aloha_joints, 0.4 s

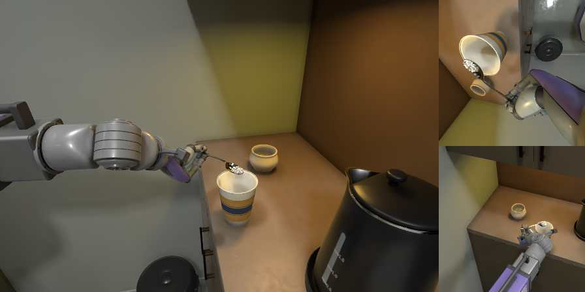R joints 38 91 55 49 -66 115, 665 -274 143, 95 32 2, 0 7 -100, 0, tips 15 40 122, 23 52 120, 6 52 123, -8 29 64, -17 31 56. Torso joints 651. Camera 389 -696 422, 54 70 -46, 78 -62 -2
[0.665, 1.596, 0.055, 0.861, -1.160, 2.006, 0.00, 0.015, 0.040, 0.122, 0.023, 0.052, 0.120, 0.006, 0.052, 0.123, -0.008, 0.029, 0.064, -0.017, 0.031, 0.056, 0.651]

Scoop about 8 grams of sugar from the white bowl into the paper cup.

[0.711, 1.591, 0.075, 1.063, -1.295, 2.155, 0.00, 0.016, 0.053, 0.117, 0.022, 0.044, 0.117, 0.005, 0.046, 0.120, -0.009, 0.029, 0.063, -0.017, 0.031, 0.057, 0.651]
